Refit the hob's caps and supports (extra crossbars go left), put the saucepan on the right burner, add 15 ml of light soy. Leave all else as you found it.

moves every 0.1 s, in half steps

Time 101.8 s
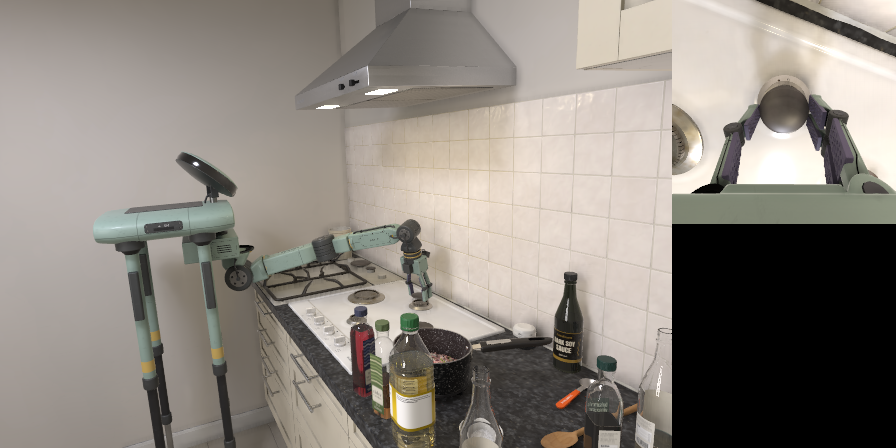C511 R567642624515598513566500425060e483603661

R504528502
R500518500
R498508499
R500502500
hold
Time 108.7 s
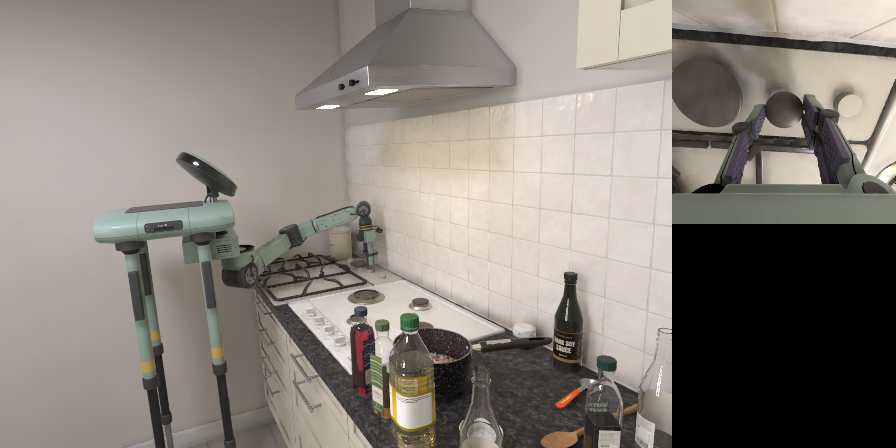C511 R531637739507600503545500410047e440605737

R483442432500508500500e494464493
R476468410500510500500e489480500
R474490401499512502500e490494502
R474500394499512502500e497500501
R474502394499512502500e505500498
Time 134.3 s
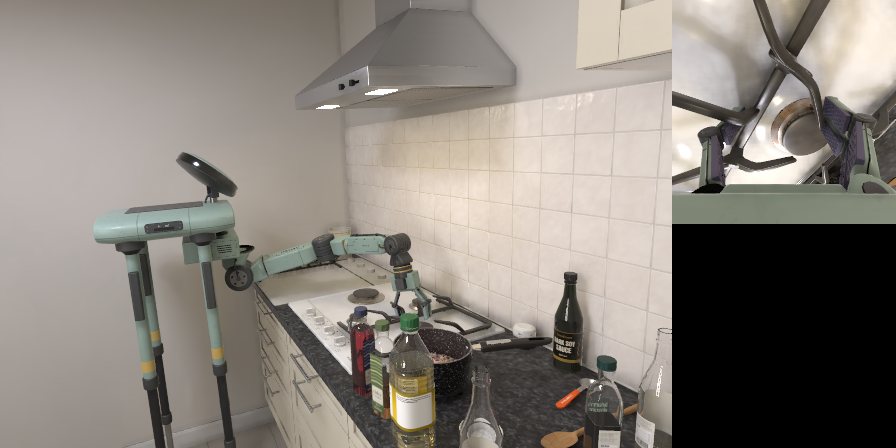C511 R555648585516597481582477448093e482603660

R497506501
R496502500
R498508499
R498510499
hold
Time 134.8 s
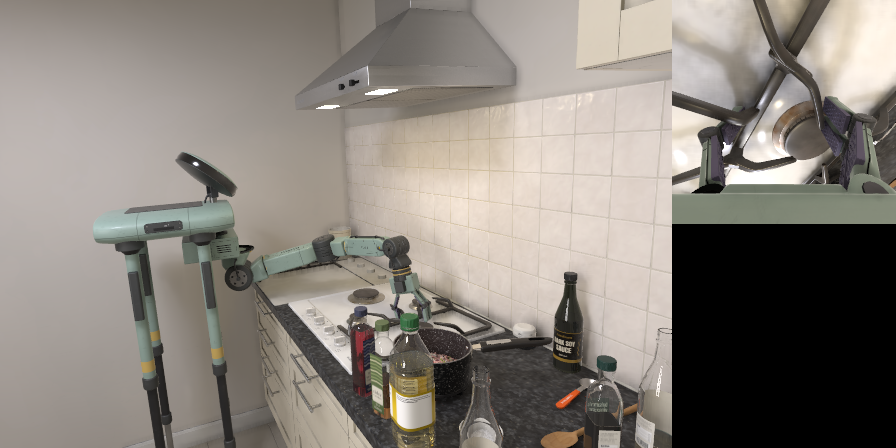C511 R554649585517597481582475448093e483604661

hold
R498494499
R498480499
R498470499
R497464501494502498500
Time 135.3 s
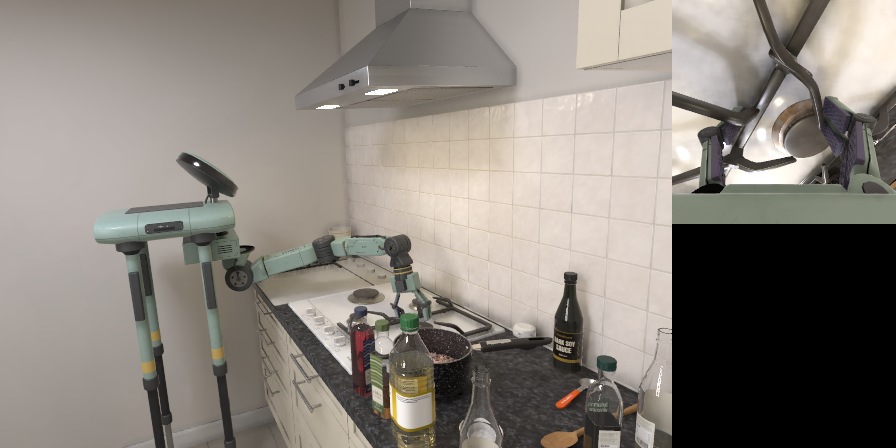C511 R554647585515597481582477447093e483603660

R497476503495504496500
R498492504497506497500
R499504502
R499506502e502500505
R497506501e502500505
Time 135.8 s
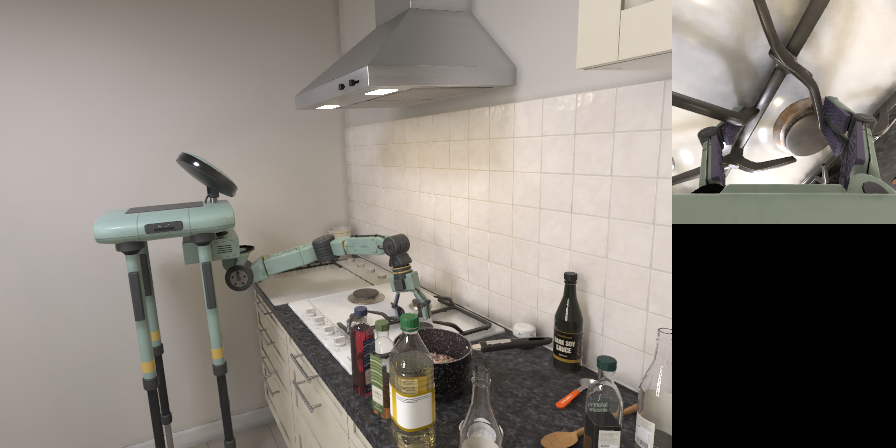C511 R554648585516597481580476445093e483603662

R497502501e504502506
R497502501e504504506
R498504499e504504510
hold
hold
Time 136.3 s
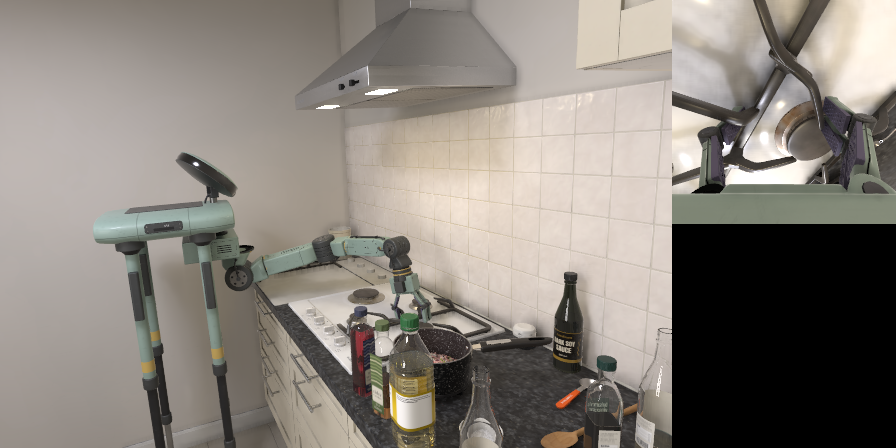C511 R554649585516597481580476445094e483603661

hold
R499492502496500500500
hold
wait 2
R497490501
hold
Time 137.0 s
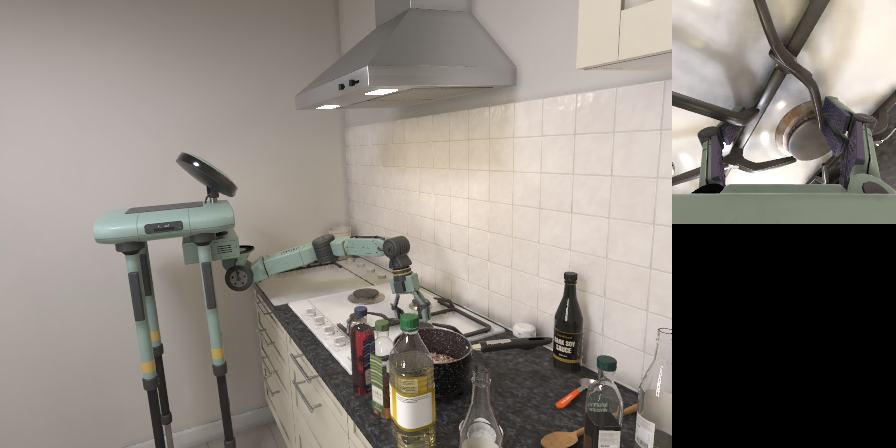C511 R554649585516597481580476444093e483603662

hold
hold
R500498500500500500514
hold
R498498499
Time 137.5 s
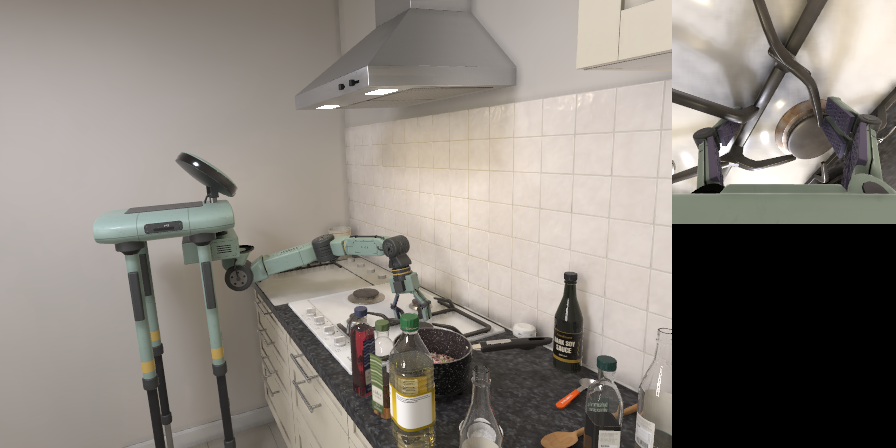C511 R554649585517597482579476444102e483603661

hold
hold
hold
R500494500498500499500
R500466500496500498500
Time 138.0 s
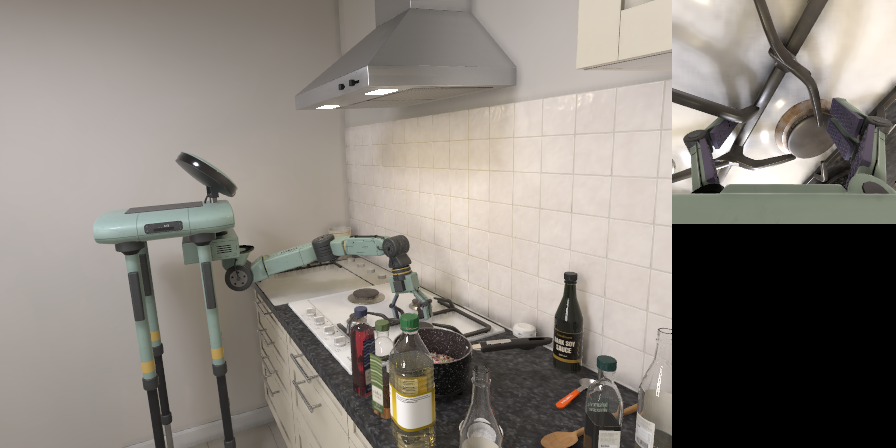C511 R554648585517597481579475445108e483603662

R498434504497498501504
R494414519498490504500
R488410539500478504500e484450513
R479420571499466508500e479448550
R466438592498458510500e478460580
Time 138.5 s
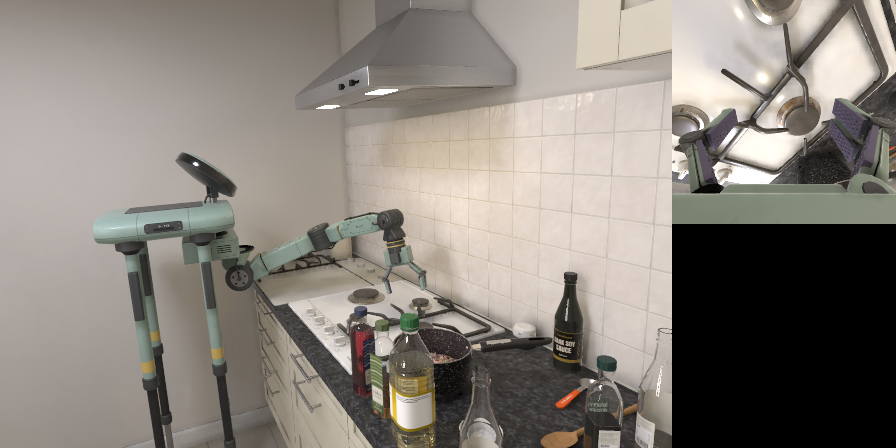C511 R550626597516597482590478462112e479593666

R457448605500456511500e480480591
R450454605500458511500e475484591
R446458605500460511500e463476595
R441462606500462511500e456472590
R437466606501464509500e450474590
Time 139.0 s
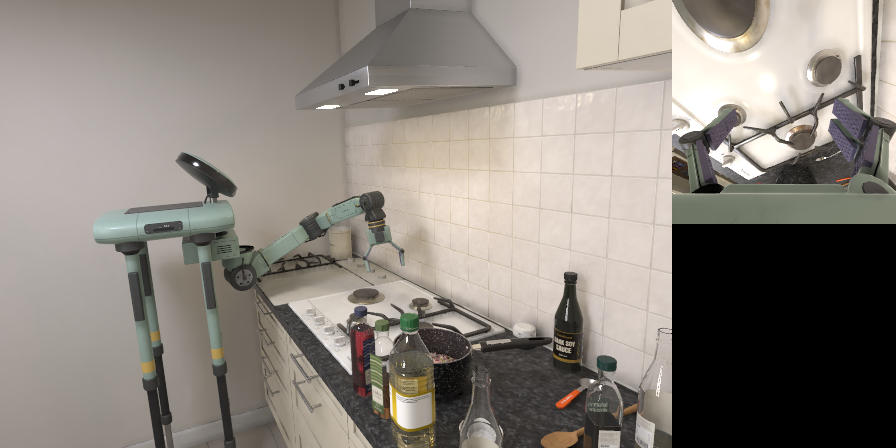C511 R536614625515598487599485499112e470586692

R435470605502466510500e448484585
R434474603502468510500e454504580
R431476604501468509500
R431480604501468507500
R429482605503468508500e427490572
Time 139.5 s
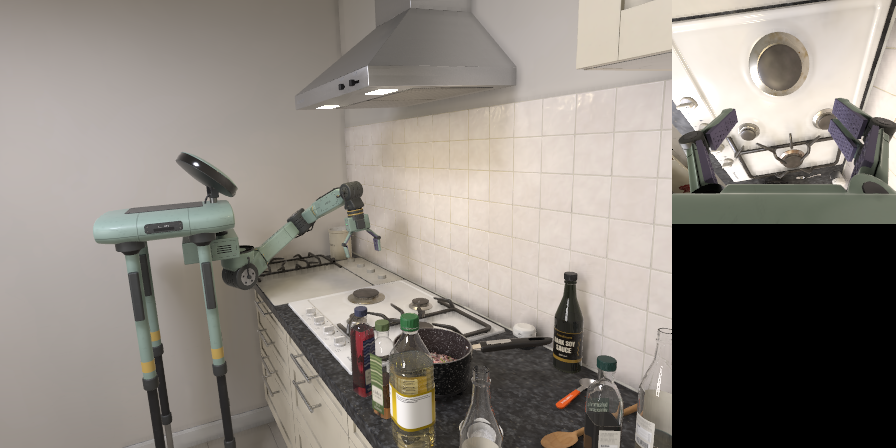C511 R517607653513599492595490530112e454584716

R427486604503470508500e422490568
R427488604503472508500e418496563
R427490604504472506500e415500560
R427492604504472506500e406498554
R425494603504472506500e398494547
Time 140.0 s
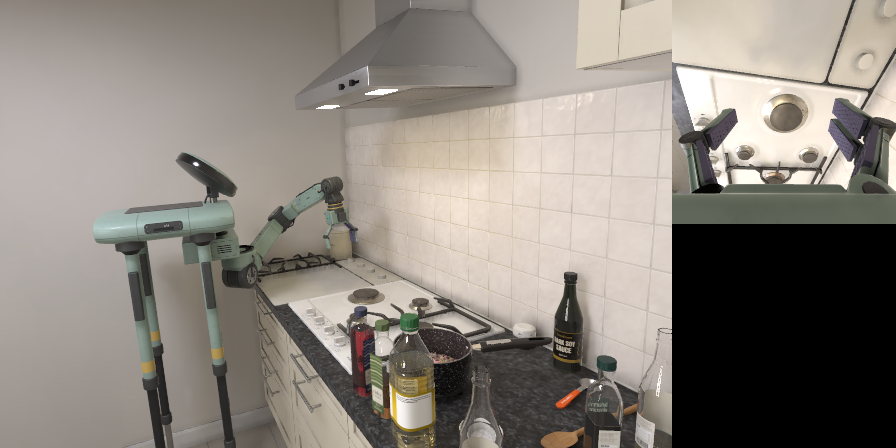C511 R497604682510599498584493554112e430583733

R426498601504474506500e402500539
R428500602505474504500e405510537
R428502602505474504500e407516531
R426504601505474504500e406516524
R425508603505474504500e388496508
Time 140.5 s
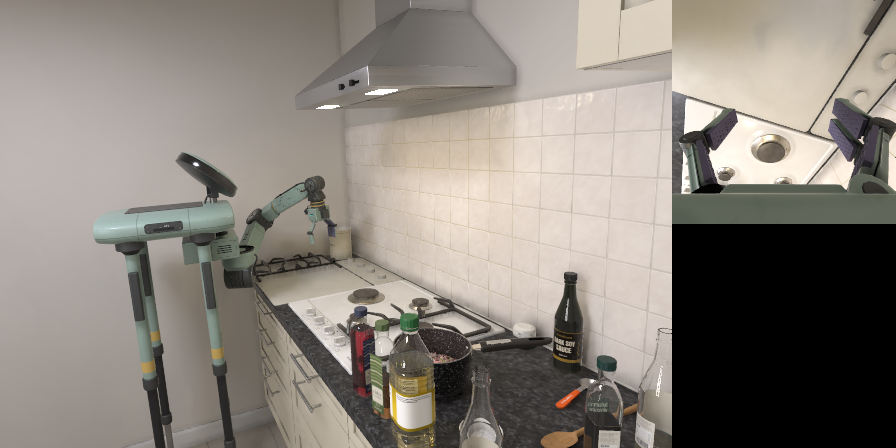C511 R476604709507600504568492573112e403586742

R427512604506474502500e389496502
R430514601506474502500e408514503
R432518602506474502500e413516496
R432522602507474503500e413512490
R434526603508472501500e418506484
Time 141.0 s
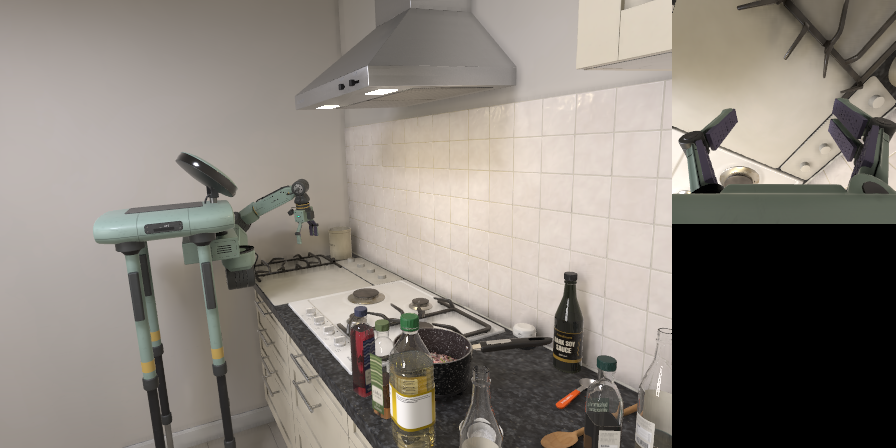C511 R457609737504599511547489587112e376588741

R435532605510472502500e419498475
R443538602511474500500e435504480
R447544602511472500500e448520489
R457552595511472500500e463526496
R468554584513474501500e473524497
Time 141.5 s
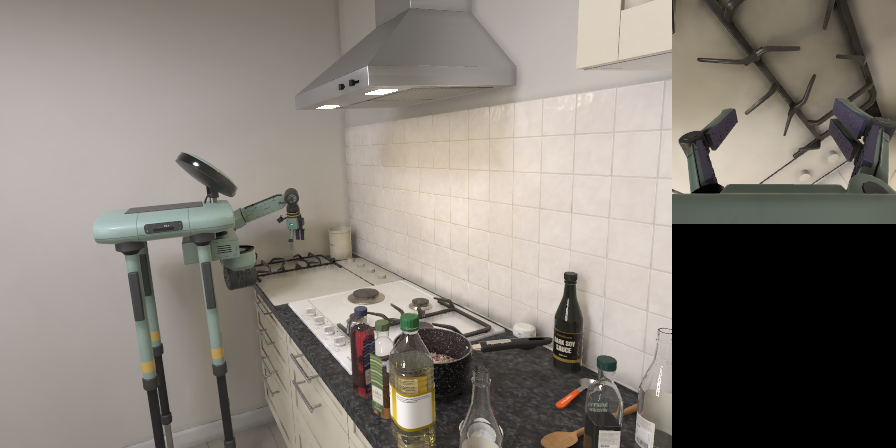C511 R442621764499598520523481595112e359592737

R481544561511480500500e485518500
R489534543509486499500
R497518523
hold
hold
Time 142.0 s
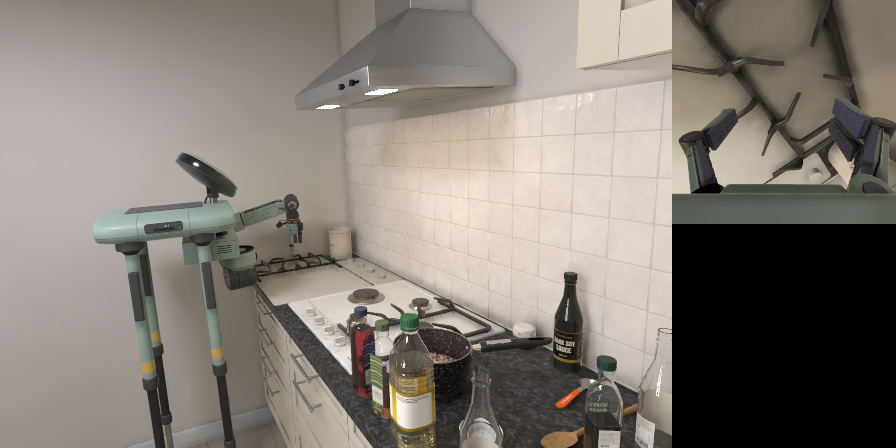C511 R440627772498597524515477596112e357595738

R501500498
hold
hold
R502520501
R501550503
R500562504e489530506
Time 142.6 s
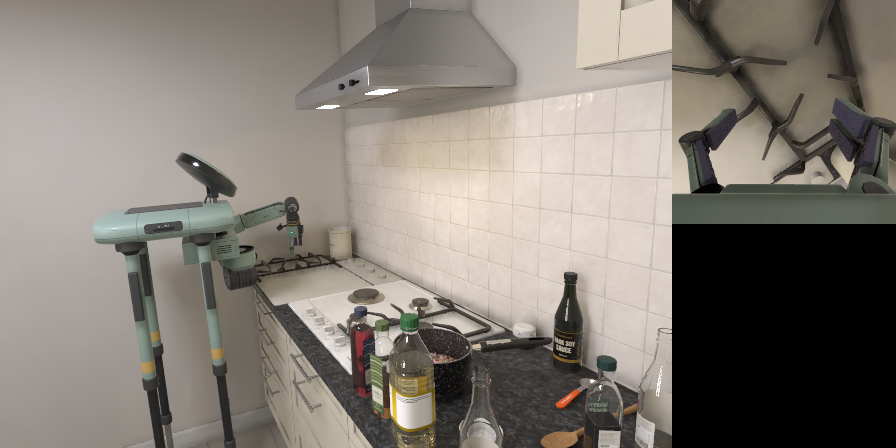C511 R440632772497597524515476596112e356598738

R501554503e490520502
R500548500
R500544500
R500536500
R503526499
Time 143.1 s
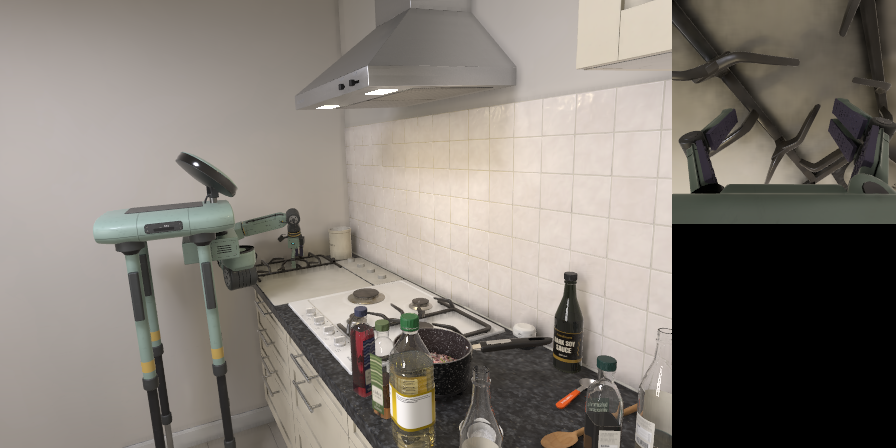C511 R440646773497597524515476596112e355604739

R504520500
R504520500
R503516499
hold
hold
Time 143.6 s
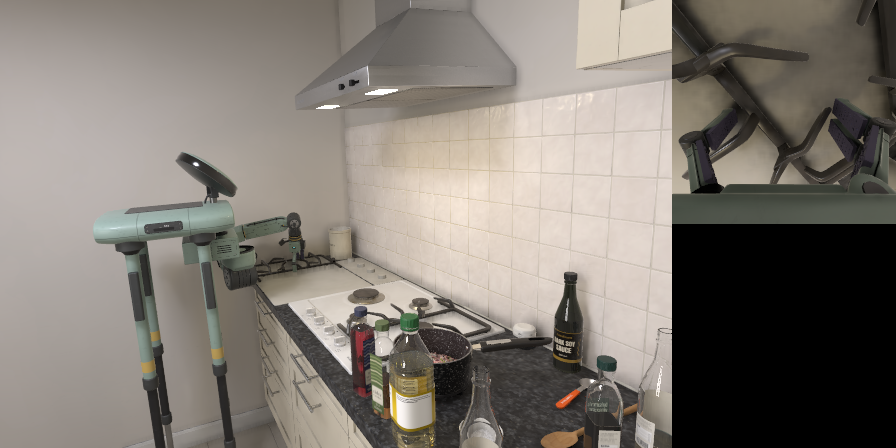C511 R441650773498597524515476596112e355606740

R500500500500500500460
R500500500500500500460
R500500500500500500460
R500500500500500500460
R500502500500500500460
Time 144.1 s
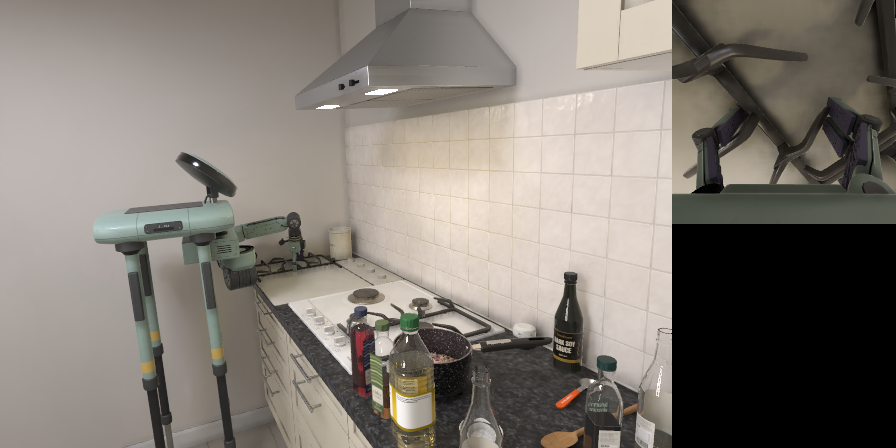C511 R441650773498597525516476596099e355606740

R500502500500498500490
R501504498498496499490
R501504498498496499490
R501504498498496499490
hold
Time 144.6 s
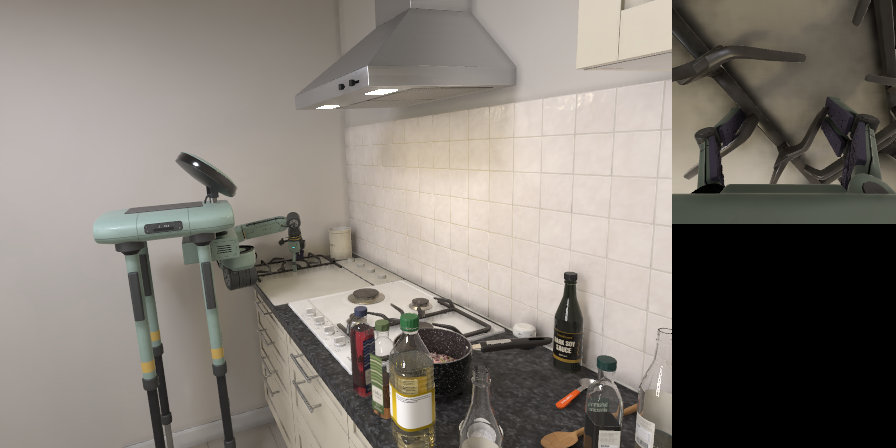C511 R441649773498597525516476596097e355606740

hold
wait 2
R503478497e505482498
R505452493e508472497
R510434476e514464497
R517430453e519458497
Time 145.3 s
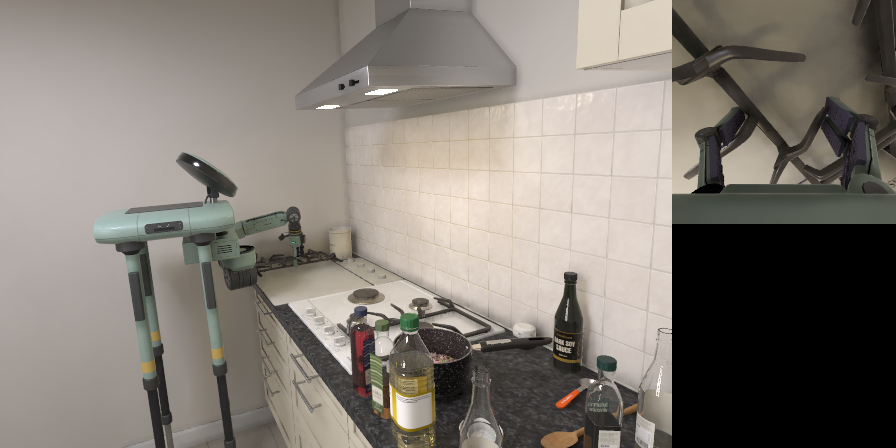C511 R443641769499598522513478597096e356603740

R530450428e526462500
R538474414e531468504
R541484405503504503500e538470507
R541484400e547466506
R543484401e553464507
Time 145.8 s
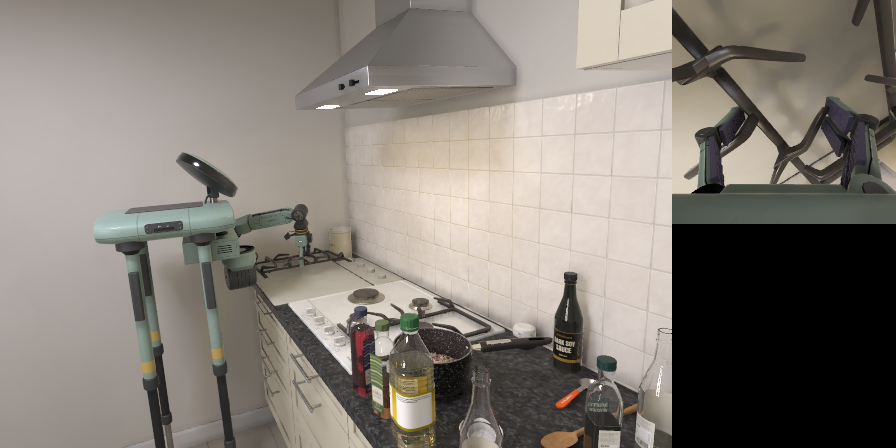C511 R453637745499597523513477596096e364595741

R545484402e562462506
R548484405e570466507
R550486404e588474508
R553486407e598486510
R557488409e602482503
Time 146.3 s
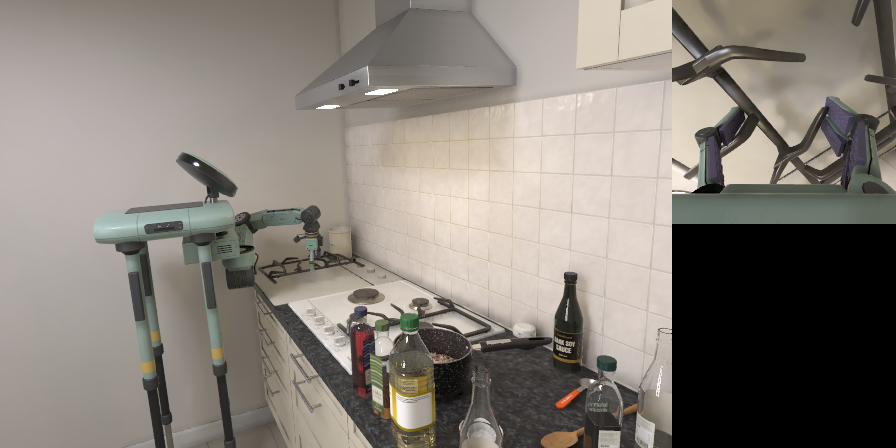C511 R468636719498597523513477596096e385589743

R558488411e601472490
R562488413e603464480
R566488413
R567490417e615498478
R565490416
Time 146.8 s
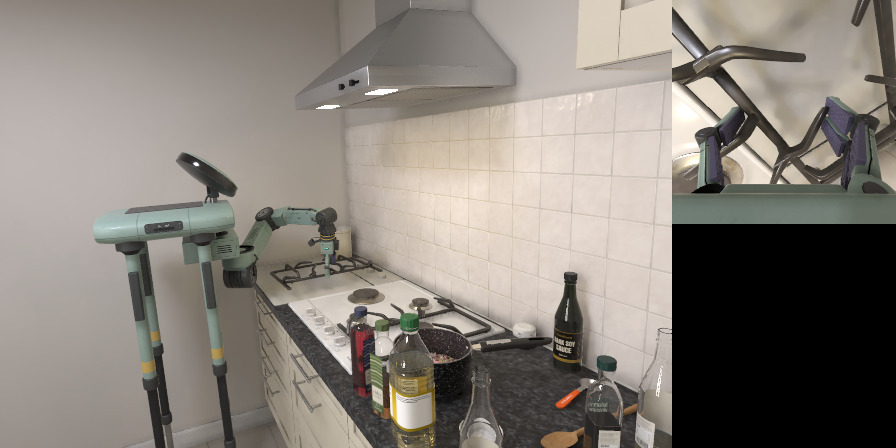C511 R485635695498597523514477596096e414584740

R565490416
R565490416504504502500
R567490417
R567490417e587486436
R567490417e583488430
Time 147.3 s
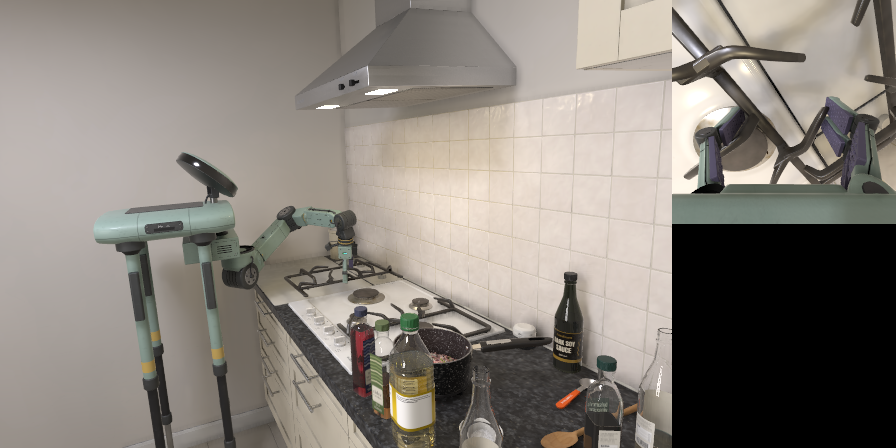C511 R504635673498597524515477596096e441582726

R567488415e581494425
R567488415e578498422
R567488415e573502418
R566488419503504499500e566504415
R559490425e556506417
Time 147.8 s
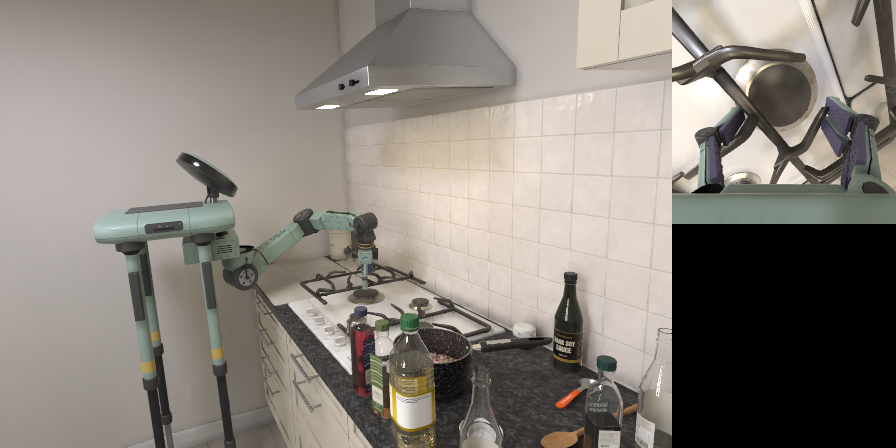C511 R522635650498597524516477596096e462584705

R550490436e546506426
R539490453e533506440
R526488468e521502455
R513488484e512500470
Re503496486
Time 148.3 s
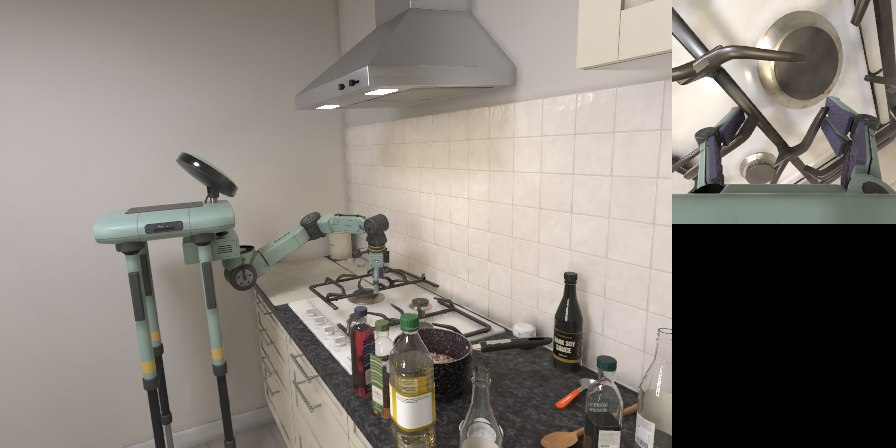C511 R530635640499597524516477596096e470586692

hold
hold
R499488502505500504500
hold
R497502501505500504500
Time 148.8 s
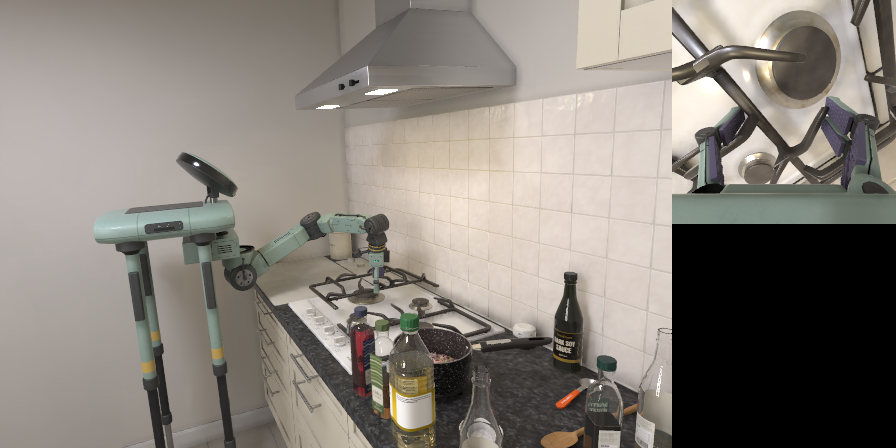C511 R531635641499597524516476596096e470586692

R497524503505500504500e504512500
R498536504e506516502
R498536504504500506500e503516503
R497524501e505514498
R496516498e504508495
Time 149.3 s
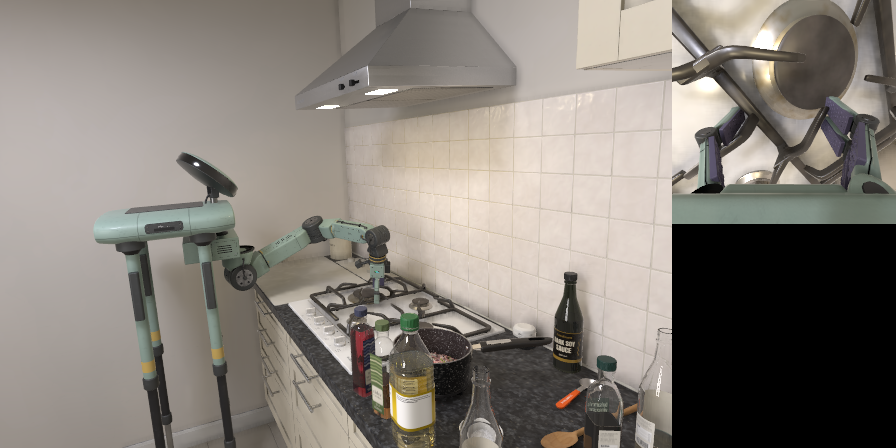C511 R530646642498597525516476596096e471590694

R497512497505500504500e502506496
R498506499e502506496
R498502499e499502497
R498500499e500500496
R498502499e499502497
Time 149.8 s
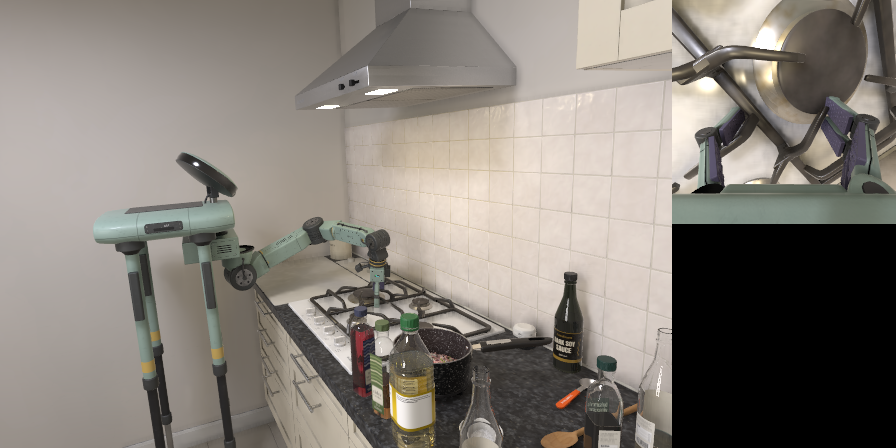C511 R530649641498597525517476596097e472591694

Re500502496
hold
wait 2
R501490498503500503500
hold
hold
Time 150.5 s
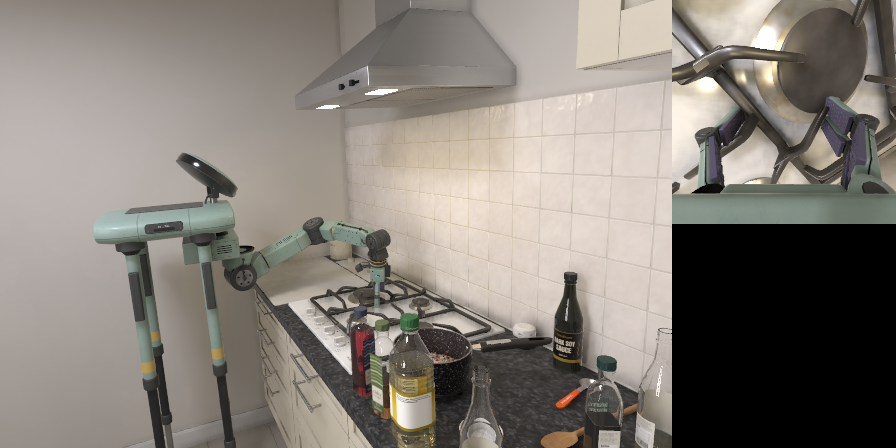C511 R531649641498597525517476596096e472592694

hold
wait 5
R498498499500500500511
hold
hold
hold
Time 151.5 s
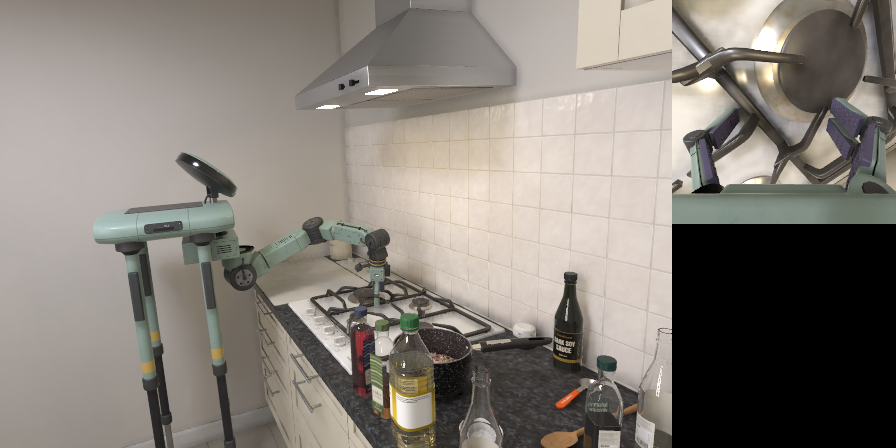C511 R530649641499597525517476596108e472591694

hold
hold
R499484502502500501500
R499456502
R498428506501506498500
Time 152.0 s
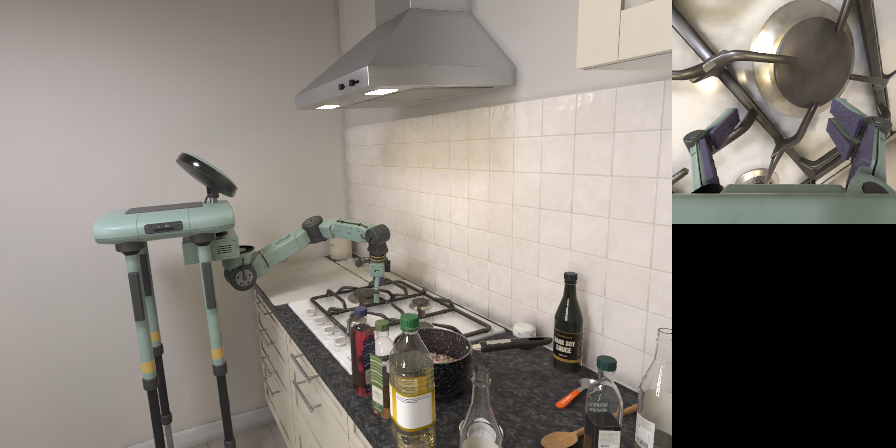C511 R530643641498597526517475595108e472590693

R498412510502516494500e477454499
R500412522505528489512
R499430534508542486500e467474538
R495438554511554483500e461488564
R487438573517562481500e442488582
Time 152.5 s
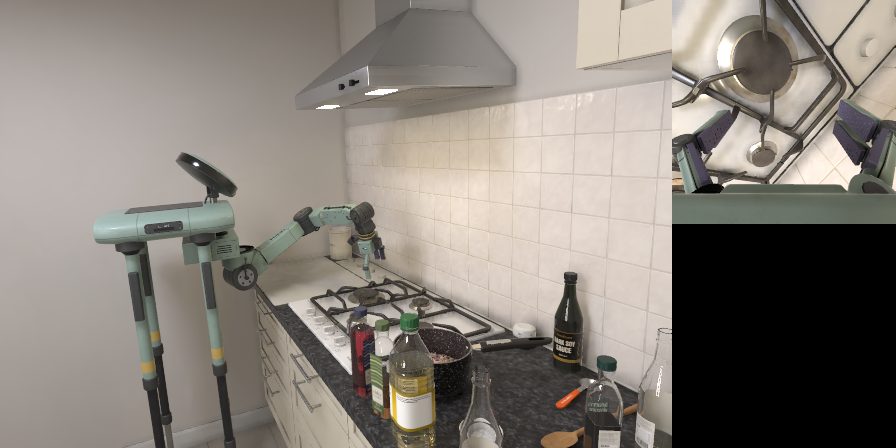C511 R529622652521593529547464581120e463581701

R479436587523566481500e438506593
R472438594526566485500
R469442597529562488500
R464444598532558490500
R458442597535558493500
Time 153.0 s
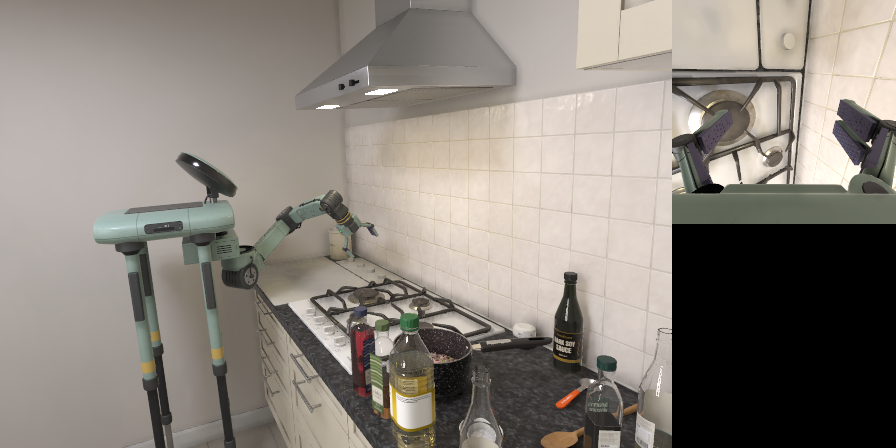C511 R520605678552580530576441528120e441583727

R456440592539556494500e399514567
R452438586543556496500e399516556
R446432579548556498500e403520547
R439424568552556500500e409518536
R437416554556554501500e423512524
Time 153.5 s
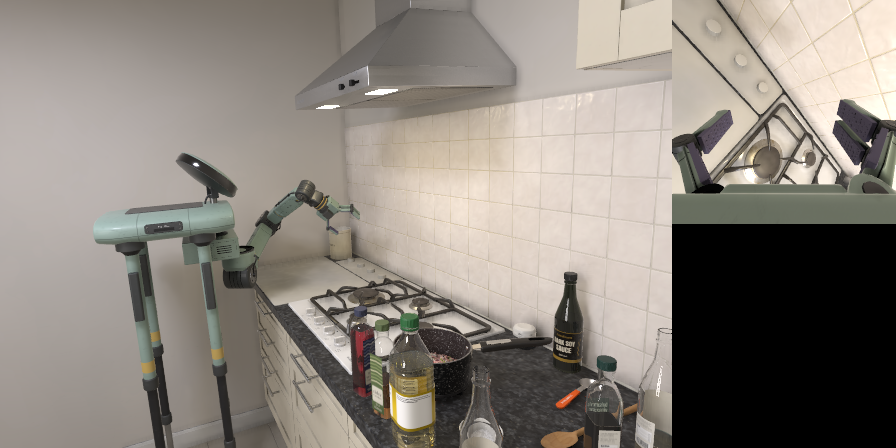C511 R505585699570565529571442459120e414588741

R436408534559552505500e428494512
R439406512556548506500e441476497
R443406492553544507500e459468490
R449410477551538508500e479460483
R460418466543532507500e492458477
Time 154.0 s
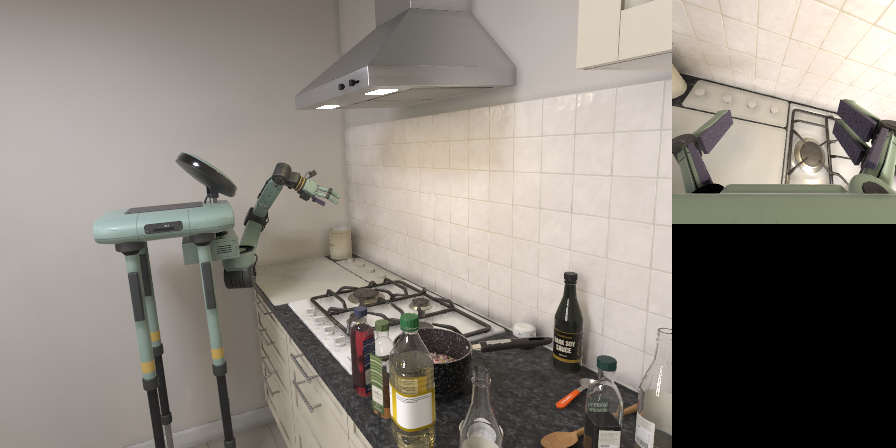C511 R489560699579555528545479413120e400583741

R465426460536526506500
R472442463528520505500
R482458471521514502500
R490474483513508501500e516488492
R496488494506504500500e517496496
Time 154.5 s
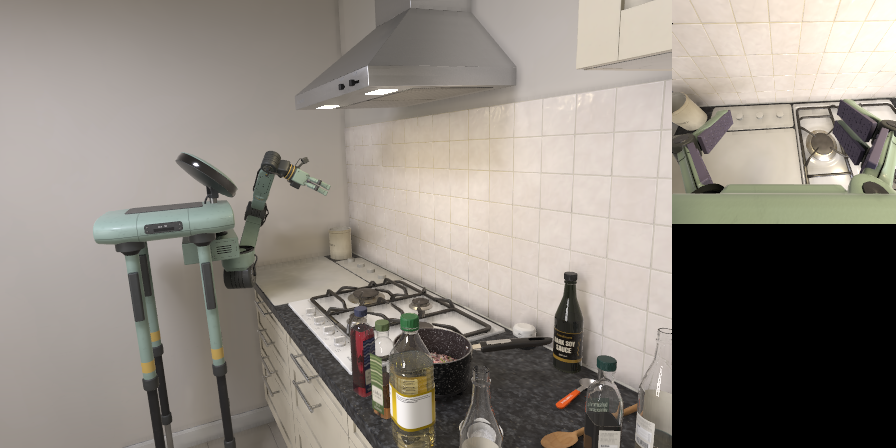C511 R483548691581552527532500405120e401575736

R501498498
hold
hold
Re510504502
Re527508503
hold
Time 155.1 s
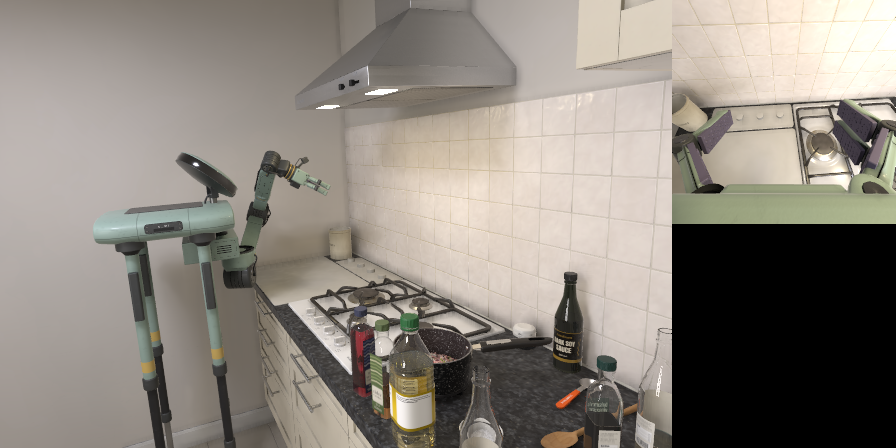C511 R483548691581552527532500405120e405576736

Re513504501
hold
hold
hold
hold
B500498500
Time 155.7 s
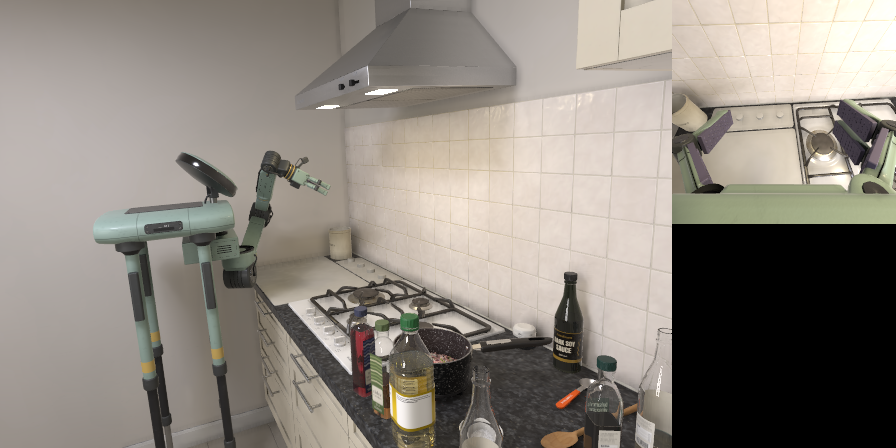C511 R483548691581552527532500405120e406576736

B500495500
B499493500
B499491501
B499490501
B499488501
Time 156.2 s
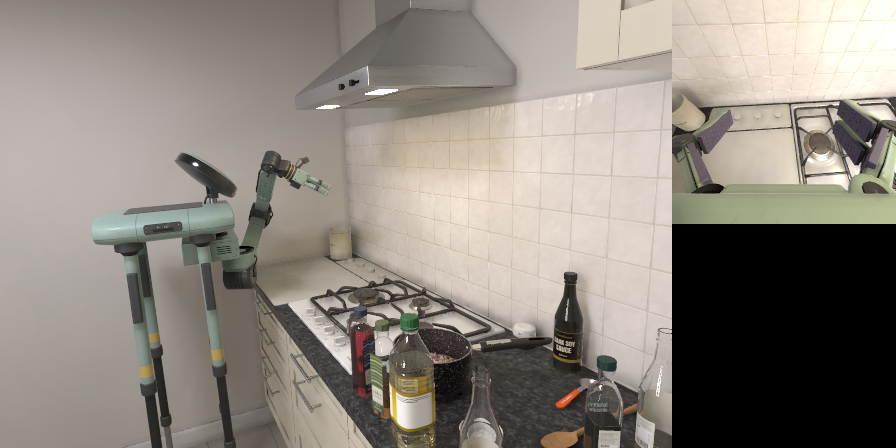C511 R484548687581552527532500405120e407576732

B499485501
B498483501
B498481501
B498480501
B498478501
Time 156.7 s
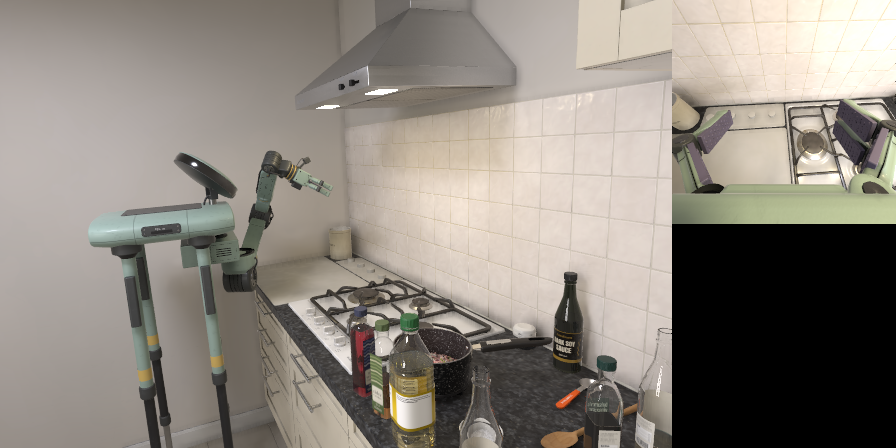C511 R486548679581552527532500405120e409576723

B498476501
B498474501
B498473502
B498471502
B497469502
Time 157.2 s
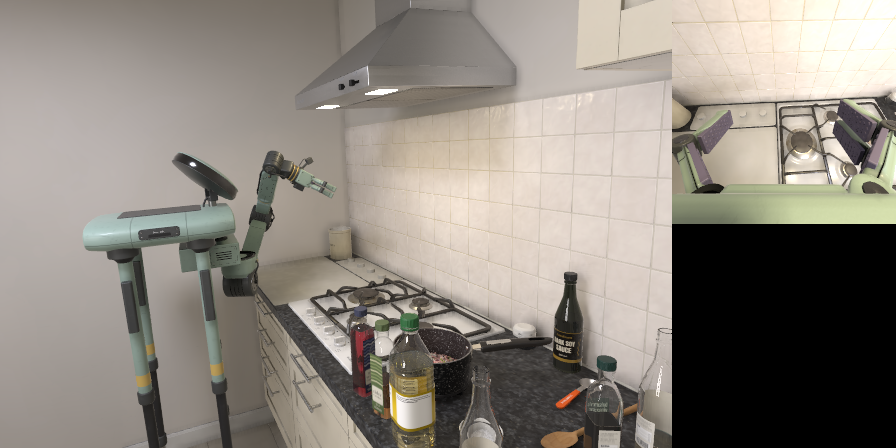C511 R489548666581552528533500406120e412576710

B497467501
B497466502
B497465502
B497464502
B497462502
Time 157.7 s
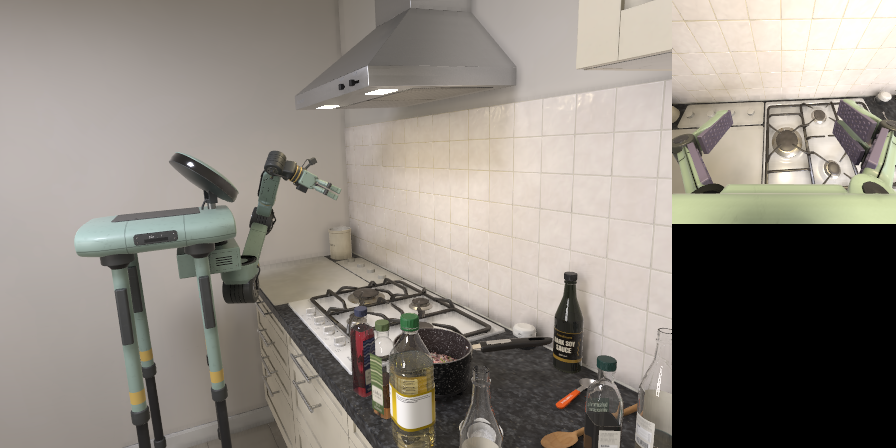C511 R494548648580552528533500406120e416576692

B496461502
B496460502
B496459502
B497459503
B497457503
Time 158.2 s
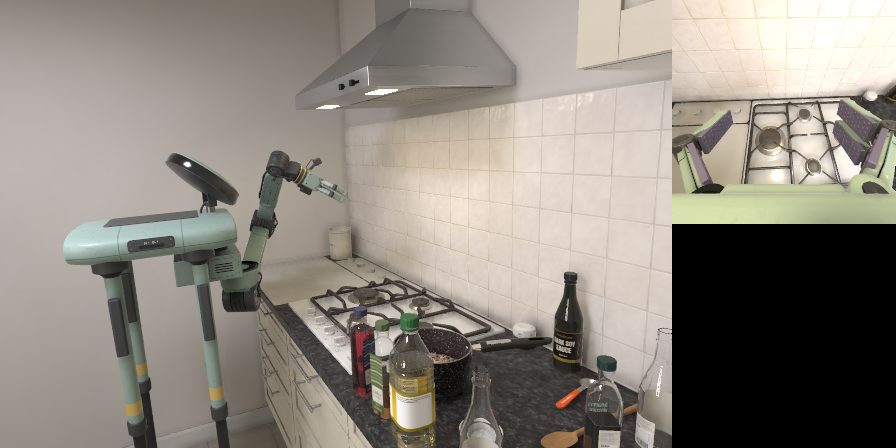C511 R499548628580552529534500406120e421576671

B496456502
B496457502
B496456503
B496455503
B496454502
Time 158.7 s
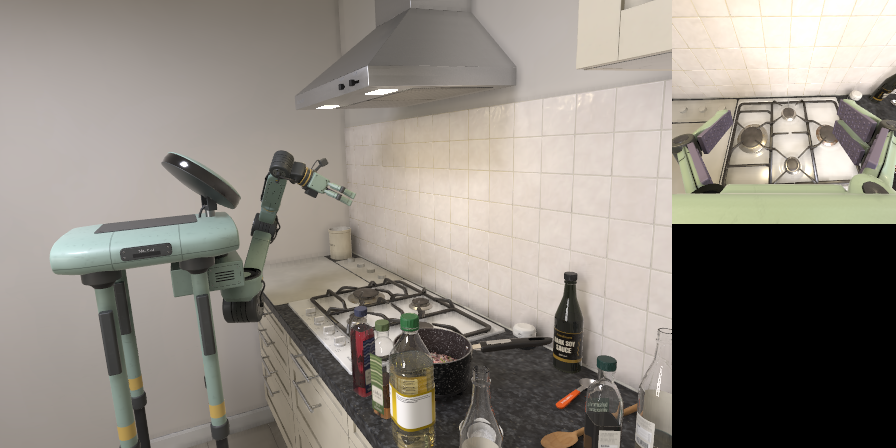C511 R505548605580552530535500406120e426576648

B496454502
B496455503
B496454503
B496454502
B496453502
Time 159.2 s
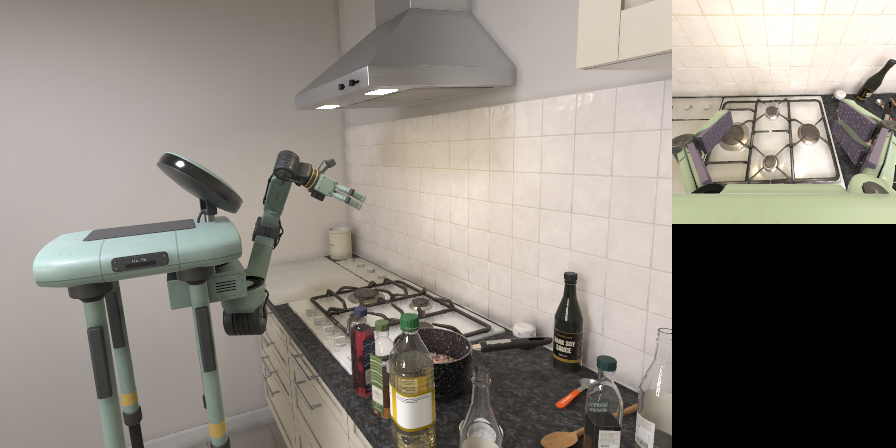C511 R511548582580552531536500407120e432576624

B496455503
B496455503
B496456502
B496455502
B496456503
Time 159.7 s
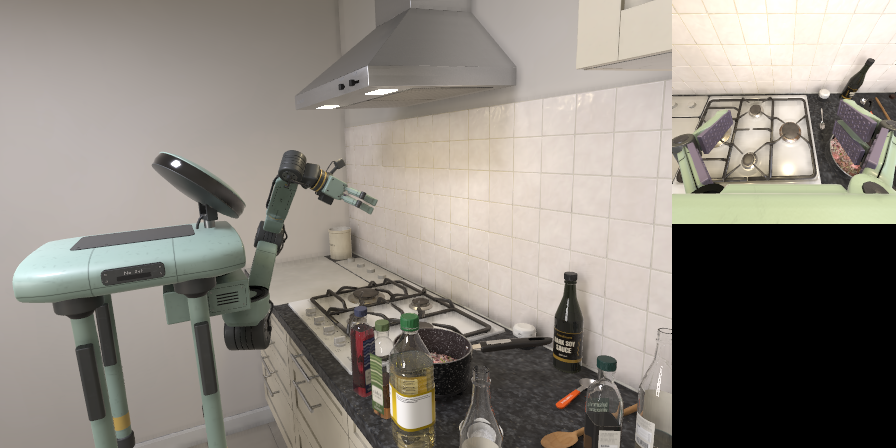C511 R518548559579552531537500407120e438576600

B496456503
B496458502
B497458502
B497459502
B496460503
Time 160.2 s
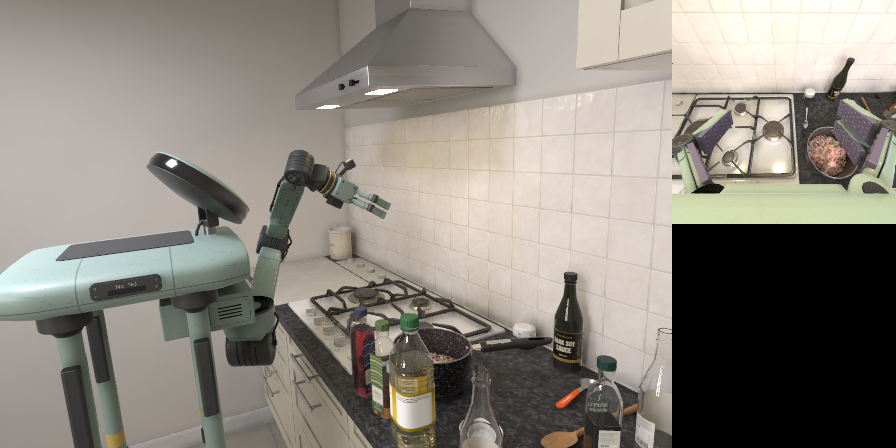C511 R524548538579552532538500407120e445576578

B496462502
B497463502
B497463502
B497464502
B497466502
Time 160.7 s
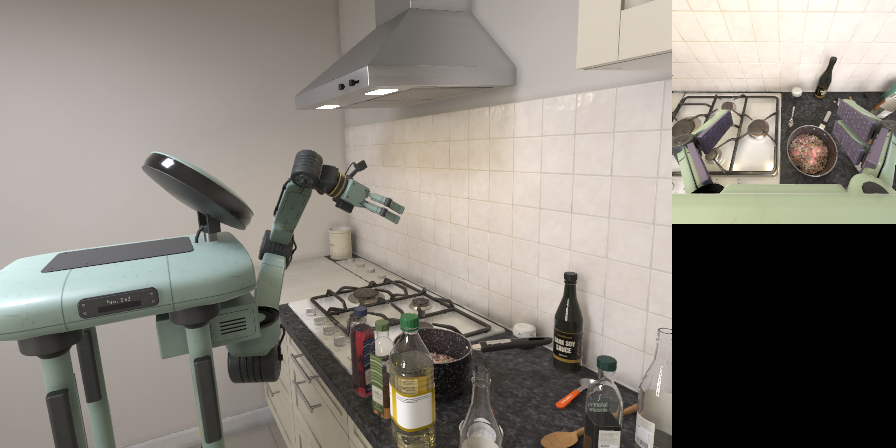C511 R530548519579552533538500408120e450576559

B497468502
B497469502
B498471501
B498472501
B498474502
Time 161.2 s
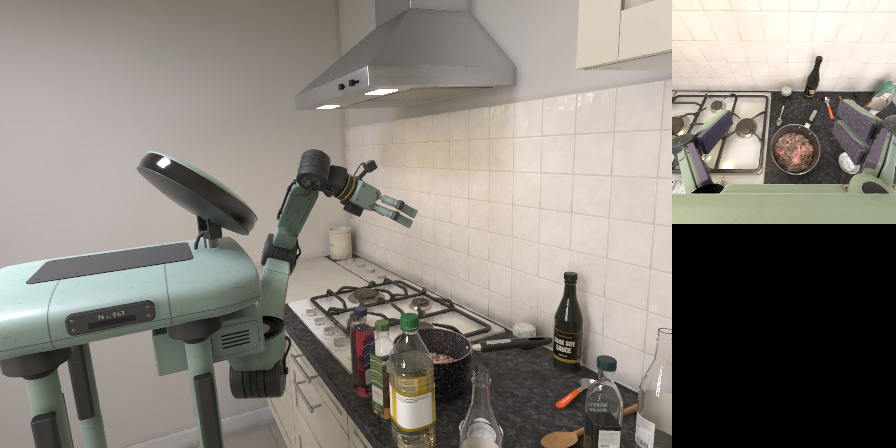C511 R535548504579552533539500408120e454576543

B498476502
B498478501
B498480501
B498482501
B498483501
